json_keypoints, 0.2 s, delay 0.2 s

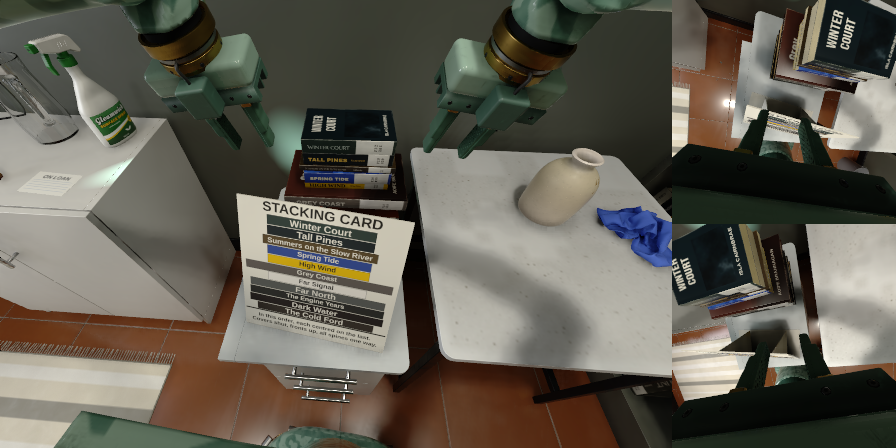R 507 -92 1067, 23 19 -96, 11 -98 -17, 40. L 483 179 1066, 25 -16 -96, 5 -98 17, 40. Base. Head 9 52. Camera 172 11 1292, 61 9 -78, 15 -99 0
{"right": {"points": [479.5, -114.2, 1181.5, 503.3, -62.2, 1071.8, 510.1, -121.2, 1061.8]}, "left": {"points": [453.2, 198.2, 1181.0, 484.7, 149.6, 1071.6, 481.8, 208.8, 1061.1]}, "base": [0.0, 0.0, 0.000], "head": [0.150, 0.900]}

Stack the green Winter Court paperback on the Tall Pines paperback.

{"done": true}
